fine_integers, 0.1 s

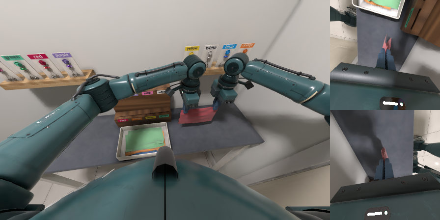R 474 -240 161, 0 1 -100, -99 -12 0, 3. L 451 -95 164, 1 -1 -100, 99 15 1, 3. Base. Head 0 48. Camera 108 0 543, 67 0 -74, 0 -100 0
47358,-24026,16103,-23514,20790,96,297,45065,-9470,16361,20428,23667,-35,301,0,0,0,3,8360

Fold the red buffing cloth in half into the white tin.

47059,-22045,17305,-23553,20802,103,0,44737,-7517,17617,20453,23690,-42,0,-6,-11,-2,-6,8333
